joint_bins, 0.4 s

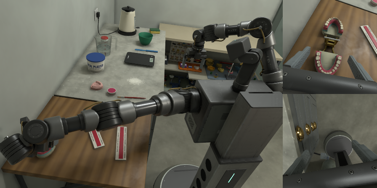R joints 149 -14 -130 90 -28 57 -154, 453 61 121, 0 0 -100, 0 -100 0, 110. L joints 64 120 -120 20 -25 106 45, -62 861 58, 71 -10 -69, -13 -99 0, 99. Torso joints 570. Base. Camera -656 600 774, 77 -16 -61, -13 -99 10

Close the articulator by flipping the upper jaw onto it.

128 128 128 128 128 128 128 255 133 131 129 141 132 115 130 230 128 128 128 128
